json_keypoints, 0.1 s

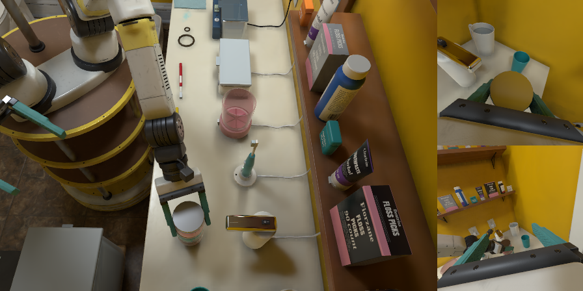R 552 -202 449, 91 32 -25, 33 -95 -2, 110. L 769 -46 156, 64 -30 -71, -43 -90 0, 79. Camera 917 -149 939, -30 36 -88, 70 71 5
{"right": {"points": [442.0, -240.1, 479.6, 530.4, -140.3, 450.5, 572.8, -263.1, 447.9]}, "left": {"points": [692.2, -9.5, 240.9, 747.2, -90.7, 155.9, 790.1, -1.4, 156.0]}}

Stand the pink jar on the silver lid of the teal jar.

{"right": {"points": [441.9, -240.1, 479.6, 530.3, -140.3, 450.4, 572.7, -263.1, 448.0]}, "left": {"points": [692.1, -9.3, 241.2, 740.7, -103.7, 156.0, 796.2, 11.9, 156.2]}}
